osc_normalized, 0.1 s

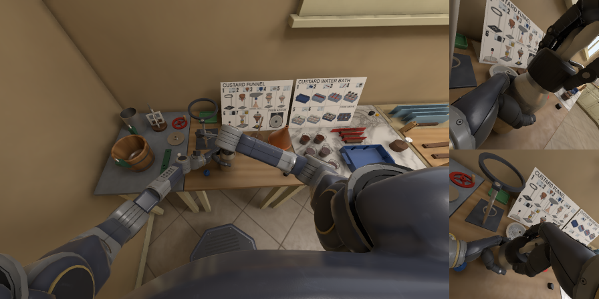R 476 -117 208, 1 0 -100, 92 -39 0, 61, tips 16 10 125, 21 87 126, 4 86 125, -12 81 122, -28 83 109. L 470 -128 97, -41 -85 -33, -90 44 0, 71, tips 15 -8 124, 21 -98 126, 4 -90 125, -13 -92 122, -28 -94 107. Base. Head -13 57. Camera 102 -15 768, 53 -12 -84, -22 -98 0

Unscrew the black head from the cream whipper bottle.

[0.000, -0.004, 0.000, -0.011, 0.000, 0.240, 0.04, 0.000, 0.000, 0.000, 0.000, 0.000, 0.000, 0.000, 0.000, 0.000, 0.000, 0.000, 0.000, 0.000, 0.000, 0.000, 0.000, 0.000, 0.000, 0.000, 0.000, 0.000, -0.16, 0.000, 0.000, 0.000, 0.000, 0.000, 0.000, 0.000, 0.000, 0.000, 0.000, 0.000, 0.000, 0.000, 0.000, 0.000, 0.000, 0.000, 0.000, 0.000, 0.000]
